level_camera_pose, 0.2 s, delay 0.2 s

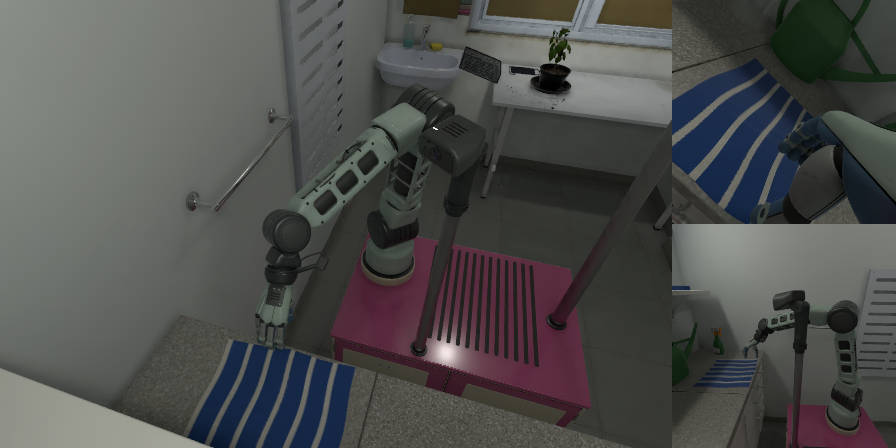R -109 724 468, 0 100 1, -23 1 -97, 55, tips 13 6 105, 18 73 106, 3 73 105, -10 74 102, -23 75 92. Camera 1701, 0 67 74, 100 0 0
R473681367500600501477501403055t500500500i500500500m500500500r500500500l500500500

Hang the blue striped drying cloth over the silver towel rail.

R473682367500600501477501403055m500501500
